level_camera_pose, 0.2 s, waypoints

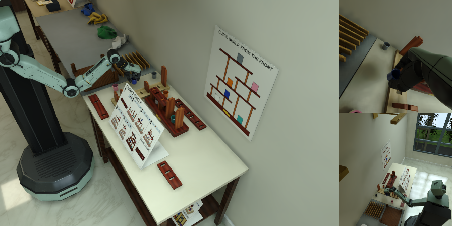R -202 1236 1513, 0 100 0, 94 0 33, 18, tips 19 30 148, 20 81 150, 8 53 77, -14 50 69. Base. Camera 2111, 3 72 70, 100 -4 0
R449809628500600500594500533018t500500500i500500500m500500500r500500500 B500500500

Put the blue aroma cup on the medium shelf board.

R457801620500600500594500535002t501512497i502487497r500501499
